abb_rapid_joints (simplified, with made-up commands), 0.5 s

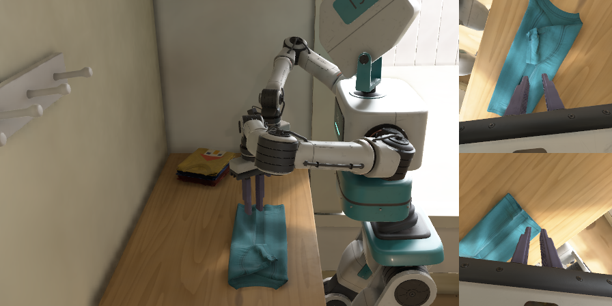R joints 121 44 -120 129 -77 72 -53, 341 -172 140, 0 -1 -100, -77 -64 1, 20. L joints 105 28 -103 111 -79 80 26, 391 79 142, 0 0 -100, 82 57 0, 28. Torso joints 334. Base. Camera 329 1361 887, 9 -91 -40, -100 -8 -4
T_ROB_R: MoveAbsJ [120.9,44.0,-119.6,128.7,-76.8,71.7,-52.8], v10, fine, tool0;
T_ROB_R: g_MoveTo 19.6;
T_ROB_L: MoveAbsJ [105.0,27.6,-102.6,111.0,-79.4,80.5,25.9], v10, fine, tool0;
T_ROB_L: g_MoveTo 28.3;
Set_torso [333.8];
Set_base [0.0,0.0,0.0];

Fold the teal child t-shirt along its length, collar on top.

T_ROB_R: MoveAbsJ [120.6,43.4,-119.1,128.8,-76.8,71.7,-54.0], v10, fine, tool0;
T_ROB_R: g_MoveTo 32.7;
T_ROB_L: MoveAbsJ [105.6,28.4,-103.4,112.4,-79.3,79.8,30.2], v20, fine, tool0;
T_ROB_L: g_MoveTo 21.3;
Set_base [-0.2,0.0,0.0];
